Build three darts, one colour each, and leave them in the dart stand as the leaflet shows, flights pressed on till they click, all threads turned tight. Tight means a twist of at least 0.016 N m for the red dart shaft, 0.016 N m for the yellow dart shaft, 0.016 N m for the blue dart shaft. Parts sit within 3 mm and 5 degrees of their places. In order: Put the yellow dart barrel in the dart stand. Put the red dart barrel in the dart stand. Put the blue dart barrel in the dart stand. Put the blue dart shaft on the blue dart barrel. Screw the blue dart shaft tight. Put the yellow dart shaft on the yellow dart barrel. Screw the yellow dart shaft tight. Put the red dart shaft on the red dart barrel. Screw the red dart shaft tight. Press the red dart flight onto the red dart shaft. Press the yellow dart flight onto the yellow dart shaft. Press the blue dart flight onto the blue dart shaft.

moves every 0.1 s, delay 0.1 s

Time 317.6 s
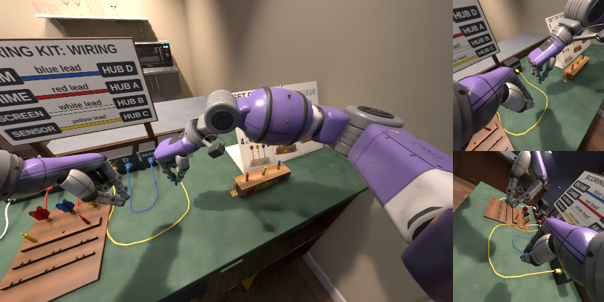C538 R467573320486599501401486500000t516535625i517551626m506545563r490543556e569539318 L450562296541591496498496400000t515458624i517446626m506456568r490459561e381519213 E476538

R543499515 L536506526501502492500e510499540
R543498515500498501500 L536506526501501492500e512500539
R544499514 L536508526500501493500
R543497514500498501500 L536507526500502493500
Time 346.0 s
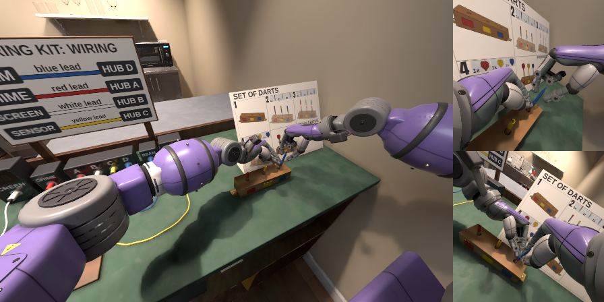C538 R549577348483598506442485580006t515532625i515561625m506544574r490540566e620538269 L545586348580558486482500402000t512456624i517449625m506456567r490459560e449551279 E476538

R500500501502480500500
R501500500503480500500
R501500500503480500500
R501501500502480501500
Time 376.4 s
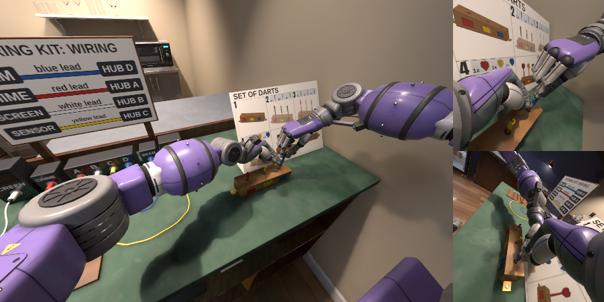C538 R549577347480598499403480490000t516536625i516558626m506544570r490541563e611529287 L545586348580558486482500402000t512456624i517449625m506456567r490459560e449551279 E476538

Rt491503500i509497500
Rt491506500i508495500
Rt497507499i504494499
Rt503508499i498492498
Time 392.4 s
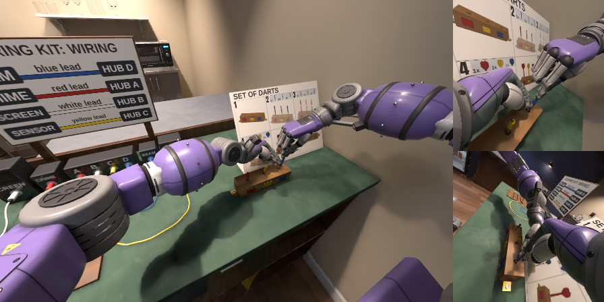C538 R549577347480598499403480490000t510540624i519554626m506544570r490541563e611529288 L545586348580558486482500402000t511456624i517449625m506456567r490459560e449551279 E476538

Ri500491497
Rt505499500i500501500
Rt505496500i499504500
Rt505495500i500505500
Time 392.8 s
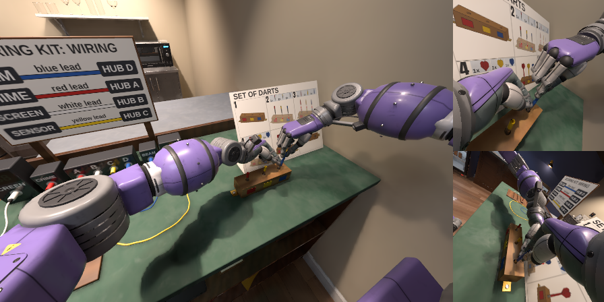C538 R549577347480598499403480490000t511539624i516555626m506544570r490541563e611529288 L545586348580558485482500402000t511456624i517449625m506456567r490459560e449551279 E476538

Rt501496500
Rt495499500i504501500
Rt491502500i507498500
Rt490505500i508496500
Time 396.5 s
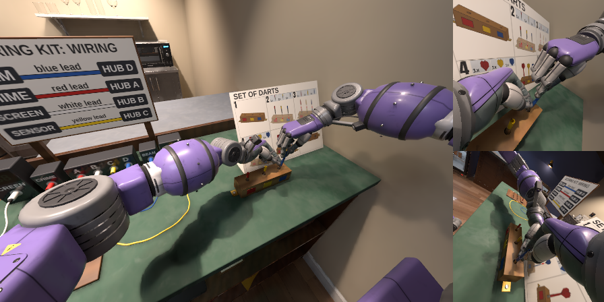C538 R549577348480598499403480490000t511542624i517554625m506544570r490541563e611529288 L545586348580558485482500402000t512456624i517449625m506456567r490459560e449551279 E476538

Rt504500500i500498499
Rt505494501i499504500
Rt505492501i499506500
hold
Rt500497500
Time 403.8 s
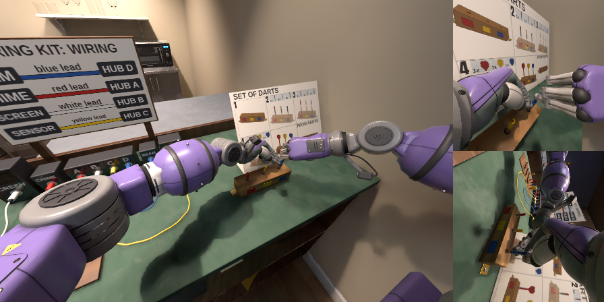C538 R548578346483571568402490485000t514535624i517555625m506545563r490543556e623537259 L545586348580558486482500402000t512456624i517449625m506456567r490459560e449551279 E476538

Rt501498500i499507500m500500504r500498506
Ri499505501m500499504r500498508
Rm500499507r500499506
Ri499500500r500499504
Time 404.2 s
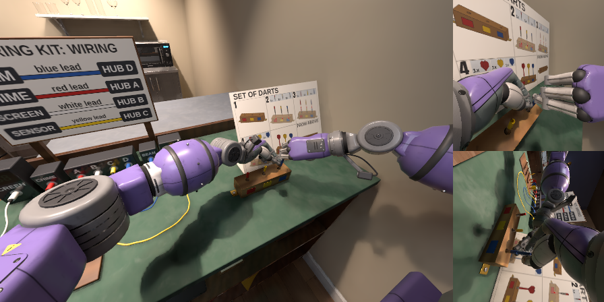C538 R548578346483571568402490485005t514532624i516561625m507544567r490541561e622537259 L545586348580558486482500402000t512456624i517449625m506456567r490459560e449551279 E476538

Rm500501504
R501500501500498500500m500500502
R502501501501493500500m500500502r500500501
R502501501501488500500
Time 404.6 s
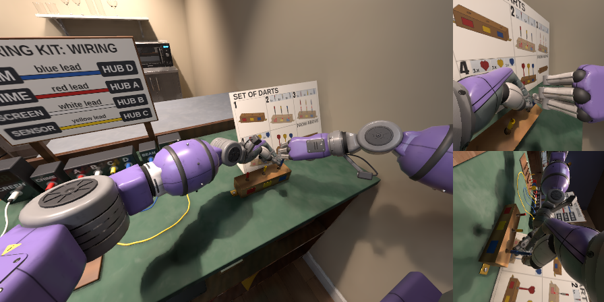C538 R548578346482571568402490484005t515532624i515561625m507544572r490540565e622537260 L545586348580558486482500402000t512456624i517449625m506456567r490459560e449551279 E476538

R502501501501485500500e497509508
R503501501502483500500
R503500501502483500500
R503501501501483500500
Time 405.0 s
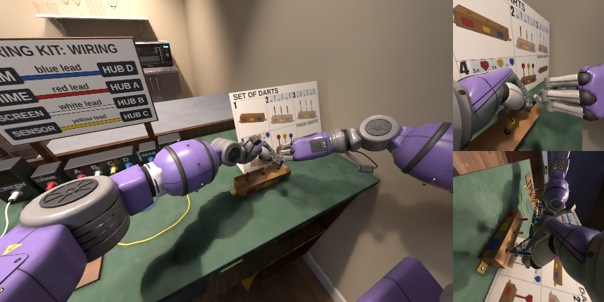C538 R549579346468569565407491464005t515532624i515561625m507544574r490540566e621540263 L545587348580558486482500402000t512456624i517449625m506456567r490459560e449551279 E476538

R502500501501483500500
R502500501502483500500
R503501501502483500500
R503501502501486500500
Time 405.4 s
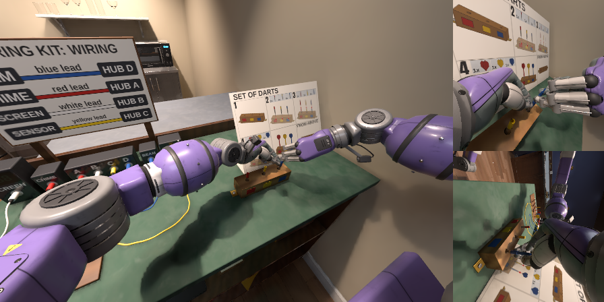C538 R549579346453568557419492442005t515532624i515561625m507544574r490540566e620538270 L545587348580558486482500402000t512456624i517449625m506456567r490459560e449551279 E476538

hold
hold
R500500500500500500500
hold
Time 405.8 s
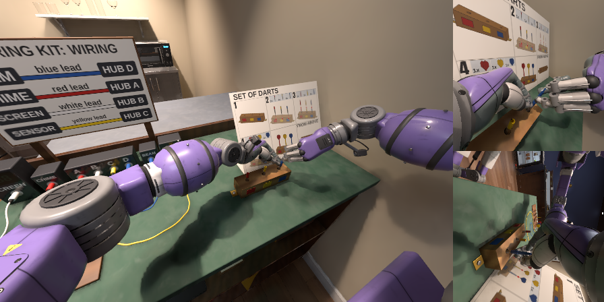C538 R549579346446567551427493432005t515532624i515561625m507544574r490540566e618536274 L545587348580558486482500402000t512456624i517449625m506456567r490459560e449551279 E476538

hold
Rt500504500i500496500
hold
Ri500496500
Rt500503500i500496500
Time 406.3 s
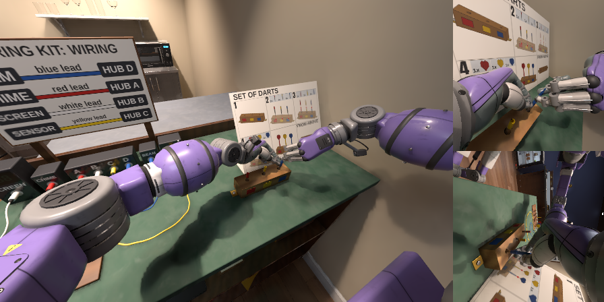C538 R549579346446567551427493432001t515535624i516558625m507544574r490540566e618536274 L545587348580558486482500402000t512456624i517449625m506456567r490459560e449551279 E476538

Rt500499500i500496500
Ri500495500
Ri501495500
Rt501504499i501497498
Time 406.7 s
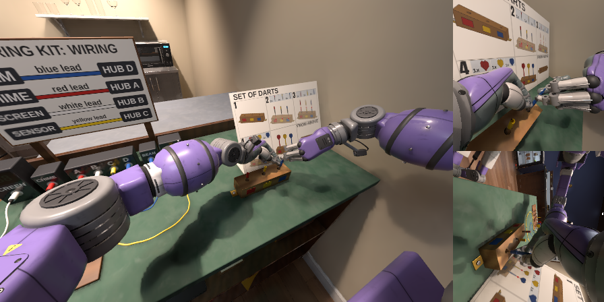C538 R549579346446567551427493432000t515535624i516554626m507544574r490540566e618536274 L545587348580558486482500402000t512456624i517449625m506456567r490459560e449551279 E476538

Rt501509498i501493497m500500497r500500497
Rt501510498
Rt501508498i501492497m500500497r500500497
Rm500500497r500500497
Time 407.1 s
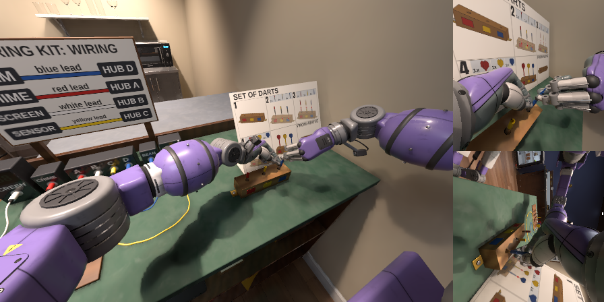C538 R549579346446567551427493432000t515537624i516554625m507544571r490540563e618536274 L545587348580558486482500402000t512456624i517449625m506456567r490459560e449551279 E476538

Rm500500497
Rm500500497r500500497
hold
Rt501513495i502486494m500500497r500501497
Rt502522491i504478489
Rt503526488i505474486m500500497
R501500500500502500500m500501498r500501499
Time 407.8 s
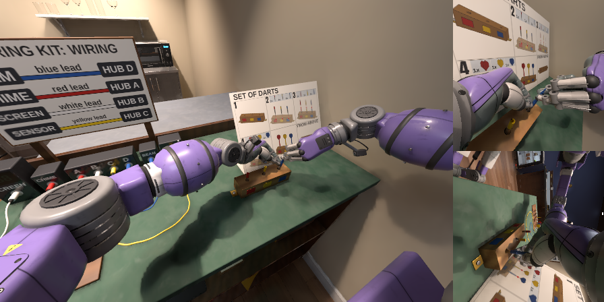C538 R549579346446567551427493432000t515538624i517553625m507544565r490541558e618536274 L545587348580558485482500402000t512456624i517449625m506456567r490459560e449551279 E476538

R501500499500506500500m500501498r500501499
R500500499499511500500r500501499
R500500498498514500500r500501499
R500500499498515500500
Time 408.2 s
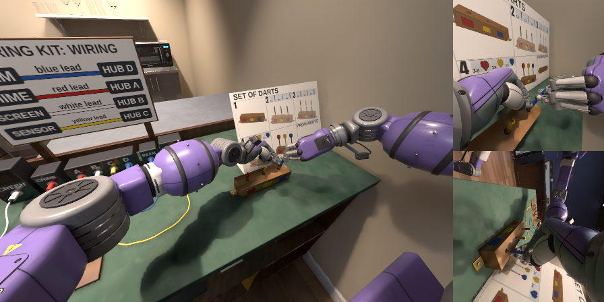C538 R549579346452568556420493441000t514538624i517553625m507545563r490542557e619537271 L545587348580558485482500402000t512456624i517449625m506456567r490459560e449551279 E476538

R499501499499515500500
R500500499499516500500
R500500499498516500500
R500500499498516500500
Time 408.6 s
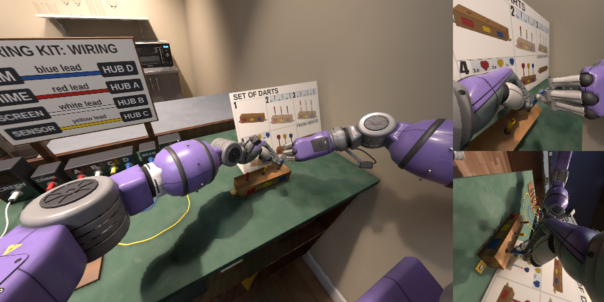C538 R548579346466569564409491460000t514538624i517552625m507545563r490543556e621539265 L545587348580558485482500402000t512456624i517449625m506456567r490459560e449551279 E476538

R500500499499515500500
R499500500499515500500
R500500500499513501500t506526488
hold
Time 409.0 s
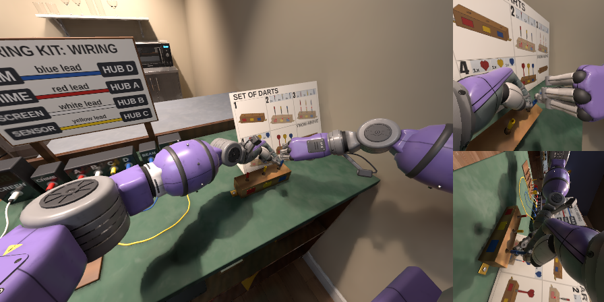C538 R548579346480571568402491481000t513538624i517552625m507545563r490543556e622538261 L545587348580558485482500402000t512456624i517449625m506456567r490459560e449551279 E476538

R501500500
Ri504476488
hold
Rt503515494i502486494
Rt500501499i500499499
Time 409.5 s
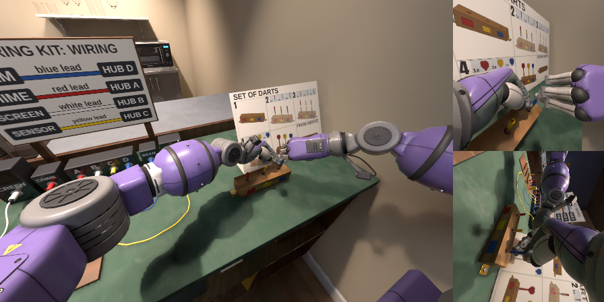C538 R548579347482571568402490485000t513538624i517552625m507545563r490543556e622538260 L545587348580558485482500402000t512456624i517449625m506456567r490459560e449551279 E476538

Rt500499500i500501500
Rt500499500i500501500
Rt500499500i500502500
Rt500498500i500502500
Rt501494500i499508500m500500502r500499503
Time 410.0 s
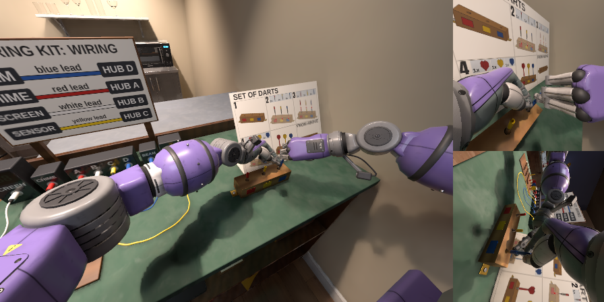C538 R548579346482571568402490485000t513535624i517555625m507545563r490543556e622538260 L545587348580558486482500402000t512456624i517449625m506456567r490459560e449551279 E476538

Rt502495500i499509500m500501504r500498506
Rm500499505r500498507
Rm500498507r500499506
hold
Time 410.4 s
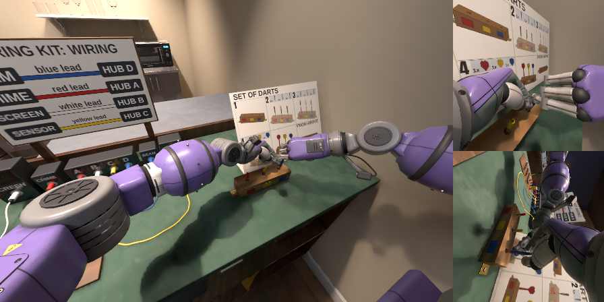C538 R548579346482571568402490485009t514530624i516563625m507545567r490541562e622538260 L545587348580558486482500402000t512456624i517449625m506456567r490459560e449551279 E476538

Rm499500505r500500502
R501499500499501499500t500500501 L502501499
R501495500497501499500r500500501 L498501499
R500490501493500498500i499500500m500500501 L492497498
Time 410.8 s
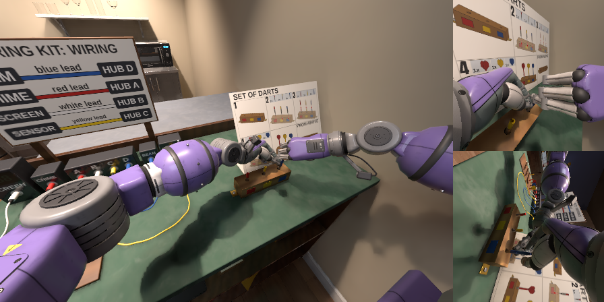C538 R548578346483571568402490485009t515529624i516564625m506544573r490540565e622537260 L545587348580558485482500402000t512456624i517449625m506456567r490459560e448551279 E476538

R499484502489500497500 L484489497t504495499
R499482502485500496500 L475484493500499502500t504496499m500500501
R499483502483500496500 L469486486500499504500t504495498e464489494
R499485503483500496500 L466489480500499505500e460491490
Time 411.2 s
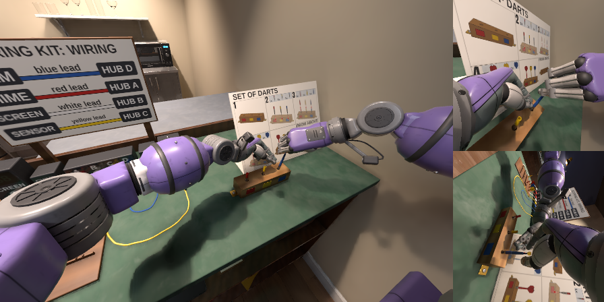C538 R548573346486581557401492487009t515530625i515565625m506544574r490540566e621535265 L538583347580559486483500401000t512457625i516447625m506456567r490459560e441547279 E476538

R498487503483500495500 L463491477500499506500
R495488500484500495500 L463491476500499507500
R490489497485501496500 L462492475500498507500m500500499
R482491492488502498500 L463492475500498507500t504495499i501504499e464485481
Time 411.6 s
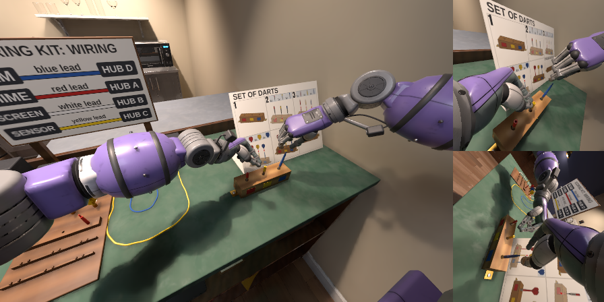C538 R547567346491593535401495488009t515530625i515565625m506544574r490540566e617532276 L523578338574566488485499401000t512457624i517448625m506456568r490459560e423542273 E476538

R472493485492502499500 L462492475499499507500m501500500e466483480
R465494480496502500500 L463492475499499507500t504496499i501503499m500500501e468483478
R462494478497503501500 L463493475500499507500e471484477
R462494478496503501500 L462492475500499507500
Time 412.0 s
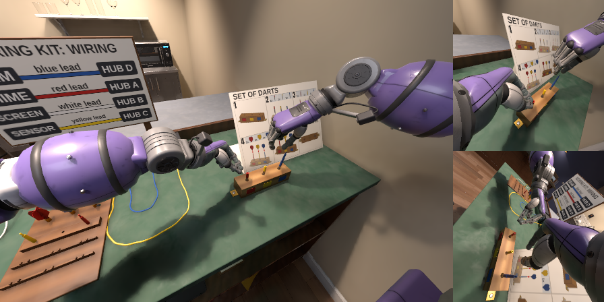C538 R537564340494597523400496492009t515530625i515565625m506544574r490540566e614530282 L507575327568573491489498401000t512457624i517448625m507456567r490459560e409536265 E476538

R463495479496503501500 L462493476499499507500t503496498
R462495479496503501500 L462492476499498507500i500502499
R461495478496503501500 L463492475500498508500
R462495478496502501500e484489519 L463492475500499508500e478484468
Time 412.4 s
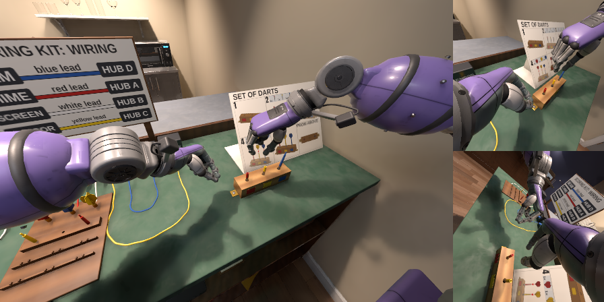C538 R521562331494598518400495497009t515530625i515565625m506544574r490540566e610528289 L490572317561579493492497400000t512458624i517448625m506456568r490459560e397531253 E476538

R463495479496502501500e482487520 L463493476499499507500e479485466
R462494479496503501500e480487521 L462492476499498507500e481488464
R462495478496503501500e478488522 L462492476500498507500e483491463
R462494478496503501500e474486522 L462492475500499507500t503497499e485490461
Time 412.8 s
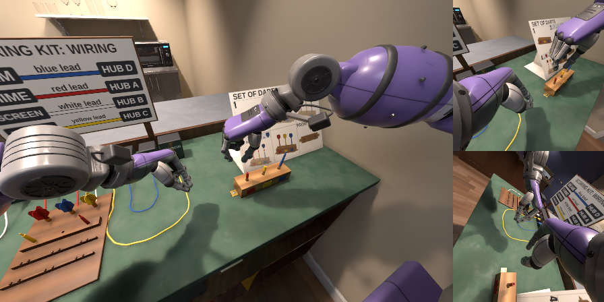C538 R505560322494599512400494501009t515530625i515565625m506544574r490540566e602522297 L474569307553585495495497400000t512458624i517448625m506456568r490459560e388525239 E476538

R462495478496503501500 L462493475499499507500
R463495479496503501500 L464492476499499507500i501501500
R462495479496503501500 L463492476500498507500
R462494479496503501500 L463493476500498507500
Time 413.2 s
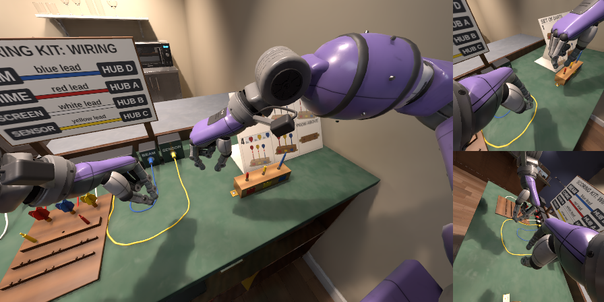C538 R488558312493600506400493506009t515530625i515565625m506544574r490540566e590517307 L458566297544590496498497400000t512458624i517447625m506456568r490459560e382523221 E476538

R463494479496503501500e463482514 L464492477500498507500t502497499
R469495482497502501500e469486511 L463492476500499507500
R485498491e484494505 L463492476499499507500
L463492476499498508500
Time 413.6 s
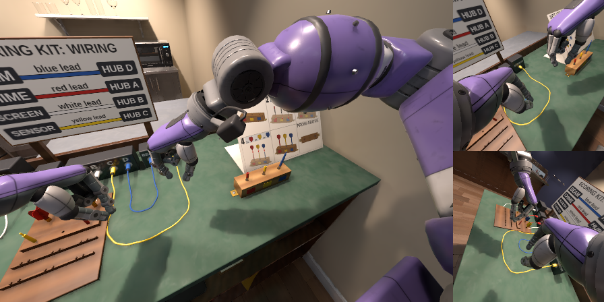C538 R473555303493600501401493510009t515530625i515565625m506544574r490540566e575510313 L442563287535594498501498400000t513458623i518447625m506456568r490459560e380524203 E476538

L464493476500498508500
L463492476500498507500
L463492476499498507500
L463493477499498507500
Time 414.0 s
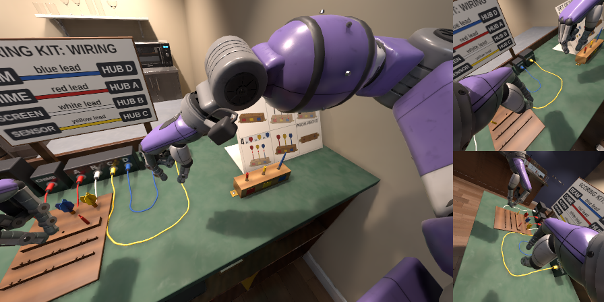C538 R472555303492600501401492510009t515530625i515565625m506544574r490540566e574510314 L426560276525597499504498400000t513458623i518447625m506456568r490459560e382527186 E476538

L463493477500498507500
L463492476500498507500
L463492476500498507500e510510475
L463493476499498507500e510511478
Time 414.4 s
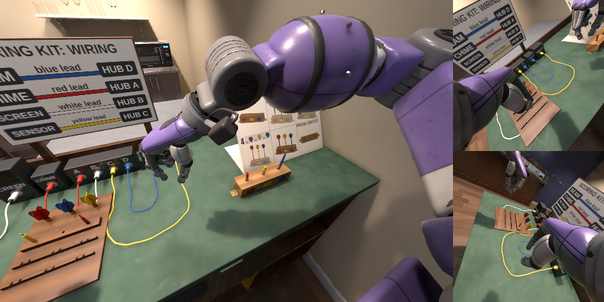C538 R472555303492600501401492510009t515530625i515565625m506544574r490540566e574510314 L410556266515599500508499400000t513458623i518447625m506456568r490459560e386530173 E476538

L463493476499498507500e511510482
L463492477500498507500e511509483
L463493476500498507500e510509485
L470494481500499506500
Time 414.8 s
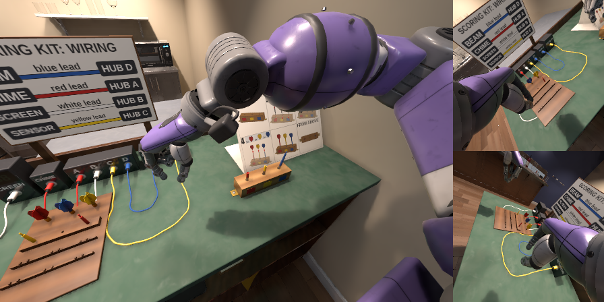C538 R472555303492600501401492510009t515530625i515565625m506544574r490540566e574510313 L393553256505600501511500401000t513458623i518447625m506456568r490459560e391534164 E476538

L485497490
Li500502499
R500500500
hold
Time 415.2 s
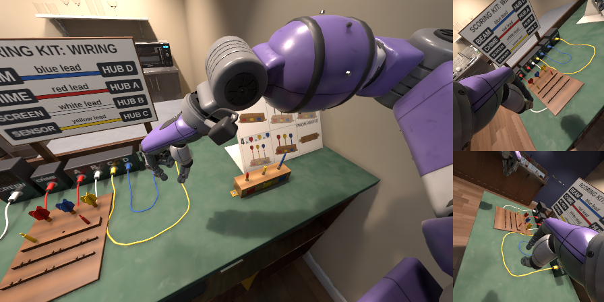C538 R472555303492600501401492510009t515530625i515565625m506544574r490540566e574510314 L385552251500600501511501401000t513458623i518447625m506456568r490459560e393537161 E476538

hold
hold
R499500500
hold
hold
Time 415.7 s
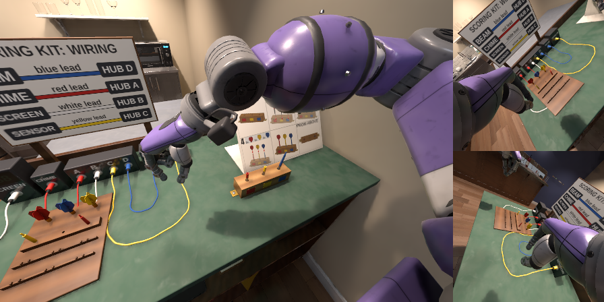C538 R472555303492600501401492510009t515530625i515565625m506544574r490540566e574510314 L385552251500600501511501401000t513458623i518448625m506456568r490459560e393536161 E476538

hold
Li500501500 B500502499
B500507497
B499515493
L498501499 B499523489
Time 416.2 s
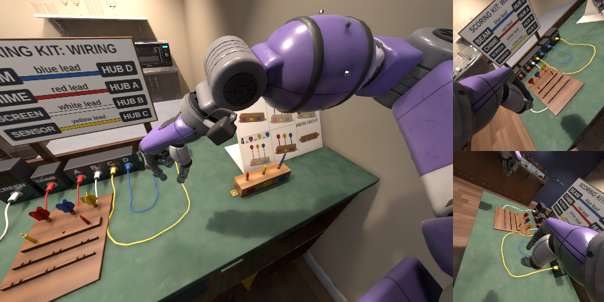C538 R472555303492600501401492510009t515530625i515565625m506544574r490540566e573510314 L385551251500600500511500401000t513458623i518447625m506456568r490459560e393536161 E476538

B498529487
B498531486
B499530486
B499526488
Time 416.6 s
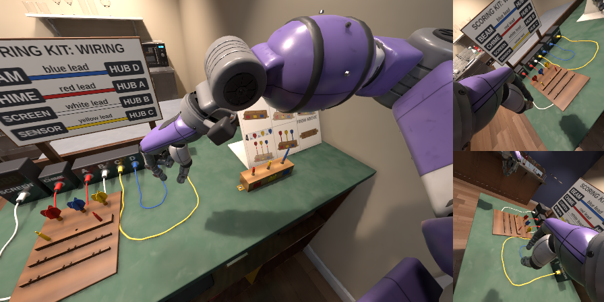C538 R472555303492600501401492510009t515530625i515565625m506544574r490540566e575510315 L385552251500600501511501401000t513458623i518447625m506456568r490459560e395537161 E476538

B499521490
B499513494
hold
hold
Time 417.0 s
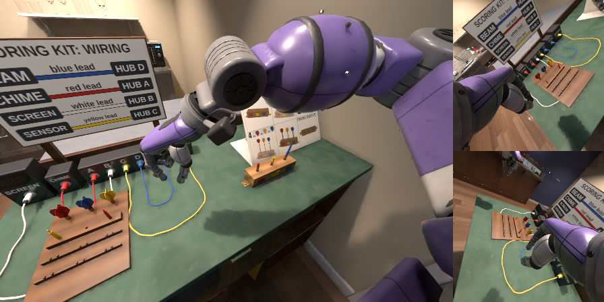C538 R472555303493600501401493510009t515530625i515565625m506544574r490540566e574510314 L385552251500600501511501401000t513458623i518447625m506456568r490459560e394537161 E476538

Li500502499
hold
hold
hold
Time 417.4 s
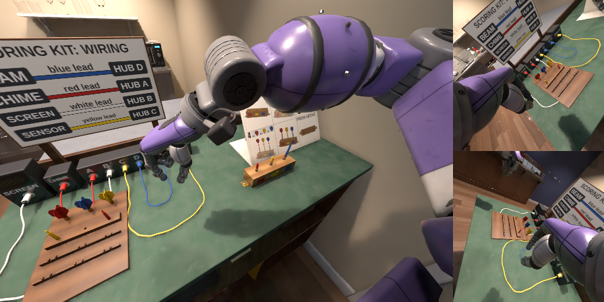C538 R472555303492600501401492510009t515530625i515565625m506544574r490540566e573510314 L385552251500600501511501401000t513458623i518447625m506456568r490459560e393537161 E476538

L500500500
hold
hold
R483506498
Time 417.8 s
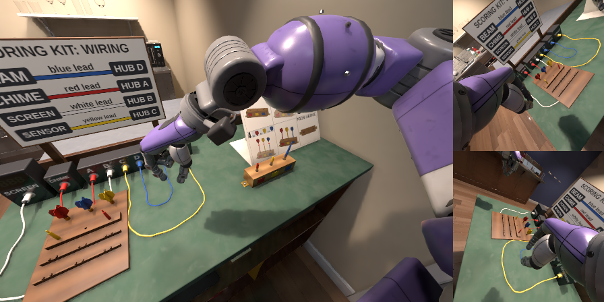C538 R472555303492600501401492510009t515530625i515565625m506544574r490540566e573510314 L385552251500600501511501401000t513458623i518447625m506456568r490459560e393537161 E476538

R466513495500499500500
R458516494
R458515495e456501509
R459515494500499501500e457501506
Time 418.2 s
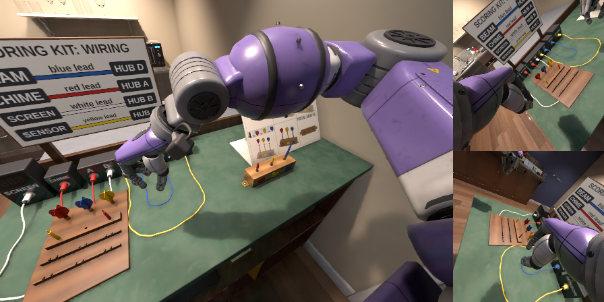C538 R459560301493600500401493509009t515530625i515565625m506544574r490540566e561511317 L385552251500600500511500401000t513458623i518447625m506456568r490459560e393537161 E476538

R460515494
R459516494500499500500 Li500501500
R458515495
R458515494501499501500
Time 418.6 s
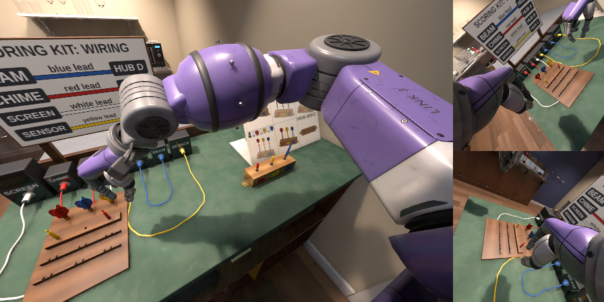C538 R441567299493600500401493507009t515530625i515565625m506544574r490540566e543512319 L385551251500600500511500401000t513458623i518447625m506456568r490459560e393536161 E476538

R459515494501499501500e460507495
R460515495e461507492
R459515495500499501500e460510490
R460515495
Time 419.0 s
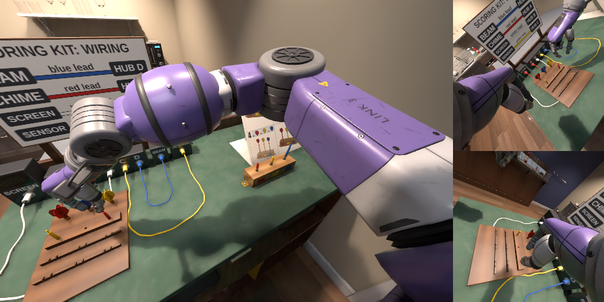C538 R423573296493600500400493506009t515530625i515565625m506544574r490540566e524516317 L385552251500600500511500401000t513458623i518447625m506456568r490459560e393537161 E476538

R460515495501499501500 Li500502499
R459515495
R458514495501499501500e463526482
R458514494e464534479
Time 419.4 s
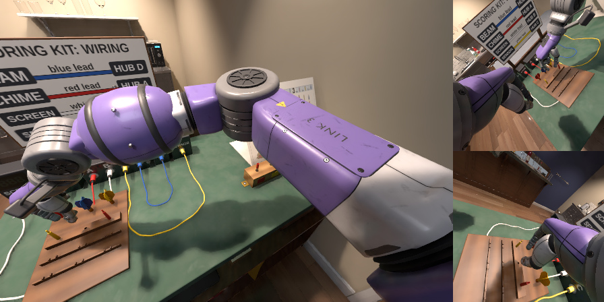C538 R406580294493600500400493504009t515530625i515565625m506544574r490540566e508522311 L385551251500600500511500401000t513458623i518447625m506456568r490459560e393536161 E476538

R463514495e468530478
R477510497500500501500e481516485
R491504499
hold
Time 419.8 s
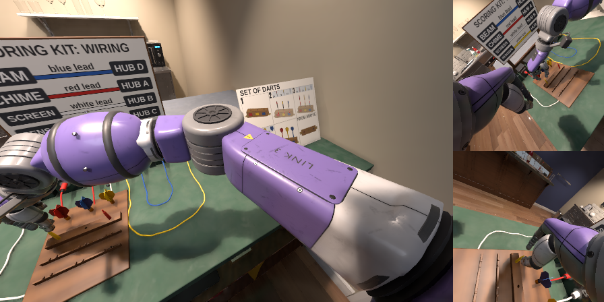C538 R394584292492600500400492504009t515530625i515565625m506544574r490540566e496533303 L385552251500600500511500401000t513458623i518447625m506456568r490459560e393537161 E476538

R501500501
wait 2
R500500501
hold
R500500501
